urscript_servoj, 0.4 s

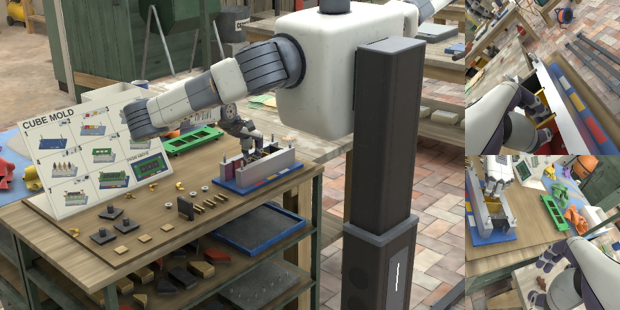R joints 6 104 -36 120 114 -23 -37, 396 -378 202, 0 0 -100, 74 67 0, 36, tips 15 22 124, 24 72 125, 6 73 125, -10 40 66, -21 39 60. L joints 61 25 -96 100 68 -40 -13, 410 -60 74, 1 -2 -100, -3 100 -2, 5, tips 15 -35 124, 24 -55 126, 6 -55 126, -10 -42 56, -22 -42 51. Torso joints 818. Base. Camera -837 1092 861, 69 -59 -41, -67 -75 -4
servoj([0.0967, 1.8199, -0.6277, 2.0981, 1.9829, -0.4058, -0.6481]) # right
rq_move(159) # right
set_thumb([0.015, 0.022, 0.124]) # right
set_index([0.024, 0.072, 0.125]) # right
set_middle([0.006, 0.073, 0.125]) # right
set_ring([-0.010, 0.040, 0.066]) # right
set_little([-0.021, 0.039, 0.060]) # right
servoj([1.0707, 0.4353, -1.6741, 1.7454, 1.1910, -0.7025, -0.2252]) # left
rq_move(241) # left
set_thumb([0.015, -0.035, 0.124]) # left
set_index([0.024, -0.055, 0.126]) # left
set_middle([0.006, -0.055, 0.126]) # left
set_ring([-0.010, -0.042, 0.056]) # left
set_little([-0.022, -0.042, 0.051]) # left
set_torso([0.818])
set_base([0.000, 0.000, 0.0000])

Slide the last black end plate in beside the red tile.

rq_move(160) # right
rq_move(188) # left
set_thumb([0.015, -0.027, 0.124]) # left
set_index([0.024, -0.067, 0.125]) # left
set_middle([0.006, -0.067, 0.125]) # left
set_ring([-0.010, -0.041, 0.062]) # left
set_little([-0.021, -0.040, 0.056]) # left
set_base([0.000, 0.000, -0.0002])
